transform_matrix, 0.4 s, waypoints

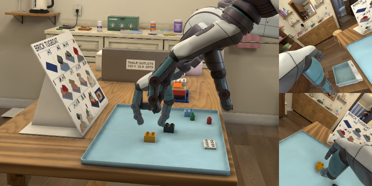R 744 192 67, 1 1 -100, 99 14 1, 22, tips 22 29 153, 22 87 155, 8 54 93. L 582 542 215, 0 0 -100, -94 -33 0, 119, tips 22 14 152, 30 -130 154, 6 -130 154. Base. Camera 458 1436 438, 24 -94 -23, -97 -26 4
right matrix: -0.142 0.990 0.010 0.744 0.990 0.141 0.008 0.192 0.006 0.011 -1.000 0.067; gripper: 0.022; thumb: 0.022 0.029 0.153; index: 0.022 0.087 0.155; middle: 0.008 0.054 0.093
left matrix: 0.330 -0.944 -0.003 0.582 -0.944 -0.330 -0.002 0.542 0.001 0.003 -1.000 0.215; gripper: 0.119; thumb: 0.022 0.014 0.152; index: 0.030 -0.130 0.154; middle: 0.006 -0.130 0.154
base: 0.000 0.000 0.000

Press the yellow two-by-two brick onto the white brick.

right matrix: -0.142 0.990 0.014 0.744 0.990 0.142 0.013 0.197 0.010 0.016 -1.000 0.058; thumb: 0.022 0.028 0.153; index: 0.022 0.088 0.155
left matrix: 0.330 -0.944 -0.003 0.582 -0.944 -0.330 -0.003 0.542 0.001 0.003 -1.000 0.215
